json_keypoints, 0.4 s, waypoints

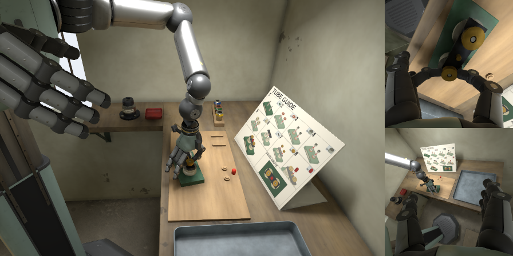R 439 -46 572, 35 71 -61, 82 -55 -17, 126, tips 0 -75 145, 23 74 147, 0 74 147, -23 74 147. L 374 368 74, 0 -1 -100, 38 92 -1, 22, tips 0 22 128, 23 -81 144, 0 -18 130, -23 -78 145. Base. Camera 707 -227 695, -40 73 -56, 87 49 3
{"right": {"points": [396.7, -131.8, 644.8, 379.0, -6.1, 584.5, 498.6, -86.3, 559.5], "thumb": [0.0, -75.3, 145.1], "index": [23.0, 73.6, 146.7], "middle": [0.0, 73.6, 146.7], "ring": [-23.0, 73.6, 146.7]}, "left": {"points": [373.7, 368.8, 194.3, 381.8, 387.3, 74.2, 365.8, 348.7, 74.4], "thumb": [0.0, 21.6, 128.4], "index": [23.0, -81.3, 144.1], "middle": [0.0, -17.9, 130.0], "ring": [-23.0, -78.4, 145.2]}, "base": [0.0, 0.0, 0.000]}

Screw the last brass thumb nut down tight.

{"right": {"points": [396.9, -132.1, 644.5, 379.3, -6.4, 584.3, 498.8, -86.6, 559.3]}, "left": {"points": [375.1, 368.1, 196.0, 380.4, 381.2, 75.9, 369.6, 353.3, 76.1], "thumb": [0.0, 22.6, 128.4], "index": [23.0, -81.0, 144.3], "middle": [0.0, -17.6, 129.8], "ring": [-23.0, -78.0, 145.3]}, "base": [0.0, -0.1, 0.000]}
